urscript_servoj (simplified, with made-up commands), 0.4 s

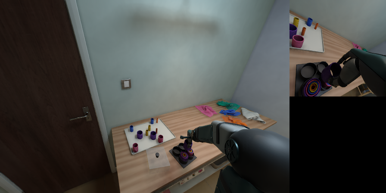R joints 16 9 127 6 0, 524 -118 926, 2 0 -100, 96 -28 2, 32, tips 15 14 124, 15 78 126, 6 45 63. Torso joints 547. Base. Camera 31 177 1530, 90 4 -44, 4 -100 0
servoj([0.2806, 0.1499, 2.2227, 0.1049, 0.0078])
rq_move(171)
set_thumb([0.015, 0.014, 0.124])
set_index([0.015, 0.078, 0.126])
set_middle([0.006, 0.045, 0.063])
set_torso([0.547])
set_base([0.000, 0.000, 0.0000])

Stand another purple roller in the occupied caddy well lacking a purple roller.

servoj([0.3364, 0.1552, 2.2156, 0.1083, -0.0009])
rq_move(210)
set_thumb([0.016, 0.026, 0.123])
set_index([0.016, 0.067, 0.124])
set_base([0.000, 0.000, -0.0001])
